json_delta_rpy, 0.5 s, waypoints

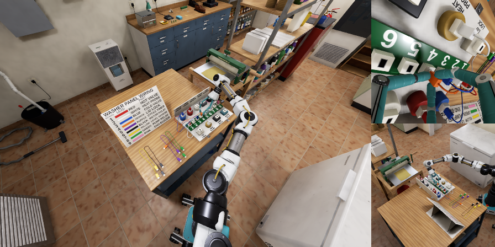R 259 -746 67, 33 53 -78, 39 67 63, 11, tips 0 -12 200, 12 3 197, -11 2 197. Base. Head -71 56. Camera 178 -76 901, 18 -53 -83, -95 -32 0

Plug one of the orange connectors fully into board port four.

{"arm": {"position": {"x": 0.6, "y": -0.8, "z": -10.3}, "rotation": {"roll": -0.1, "pitch": 0.4, "yaw": 0.0}, "grip": 0.07, "thumb": {"thumb_x": 0.0, "thumb_y": 0.2, "thumb_z": -0.1}, "index": {"index_x": -23.8, "index_y": -7.0, "index_z": -8.3}, "middle": {"middle_x": 24.8, "middle_y": -8.9, "middle_z": -9.7}}, "base": {"forward": -0.1, "left": -0.2, "turn_left": 0.0}}
